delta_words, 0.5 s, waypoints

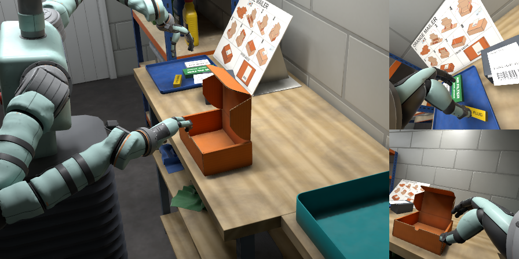R -94 628 1112, 18 64 75, 86 -47 20, 50, tips 13 8 105, 18 71 106, 3 71 106. L -89 656 1751, 0 100 -1, -76 0 -65, 66, tips 13 0 105, 17 -79 105, 4 -78 105. Base. Camera 1659, -3 49 87, 100 7 0

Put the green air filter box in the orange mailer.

R down 1 near 1 open 1t500501499i500500500m500500500 L right 30 down 10 away 60 ccw 33 open 1t500500500i500500500m500500500 B500500500
